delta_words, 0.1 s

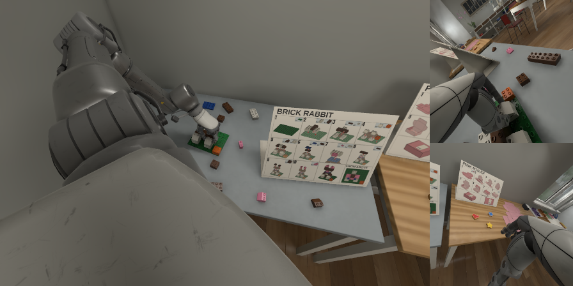R 657 412 -78, 0 100 0, 83 0 56, 104, tips 9 -10 133, 25 112 135, 7 113 135, -11 113 131. L -28 717 517, 0 100 1, -91 0 42, 14, tips 15 -29 133, 16 -70 135, 7 -48 68, -11 -46 60. Base. Head 55 55. Camera 767, 0 82 57, 100 0 0

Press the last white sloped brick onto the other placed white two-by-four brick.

R right 0 tipaway 0 L down 8 close 14t500476492i504524491m500500500r500500500 B500500500
